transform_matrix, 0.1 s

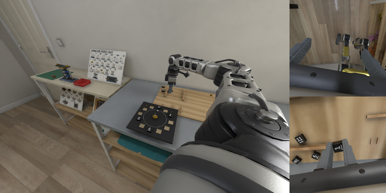R 351 -627 72, 0 -1 -100, -47 88 -1, 21. L 360 280 317, 0 0 -100, 0 -100 0, 110. Base. Head -49 34. Camera 98 -66 424, 54 -62 -57, -75 -66 0
right matrix: -0.881 -0.473 0.000 0.351 -0.473 0.881 -0.012 -0.627 0.005 -0.011 -1.000 0.072; gripper: 0.021
left matrix: 1.000 0.001 -0.001 0.360 0.001 -1.000 0.000 0.280 -0.001 0.000 -1.000 0.317; gripper: 0.110
base: 0.000 0.000 0.000
head: -0.851 0.601

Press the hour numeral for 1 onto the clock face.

right matrix: -0.903 -0.430 0.001 0.327 -0.430 0.903 0.001 -0.574 -0.002 0.000 -1.000 0.079; gripper: 0.000
left matrix: 1.000 0.001 0.000 0.360 0.001 -1.000 0.001 0.279 0.000 -0.001 -1.000 0.317
